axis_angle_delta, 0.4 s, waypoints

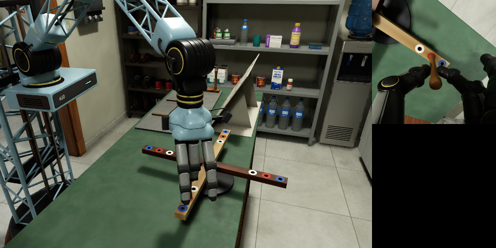R 771 -409 162, 1 -6 -100, 41 -91 6, 8, tips 0 -17 175, 30 95 176, 0 14 177, -30 95 176. Base. Camera 883 -958 574, -19 87 -45, 98 21 0

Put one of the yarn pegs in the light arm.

position: 0.8 -0.1 -0.1; gripper: 0.0; thumb: 0.0 1.1 -0.5; index: 0.0 0.0 0.0; middle: 0.0 -1.7 -0.7; ring: 0.0 0.0 0.0
base: 0.0 0.0 0.0
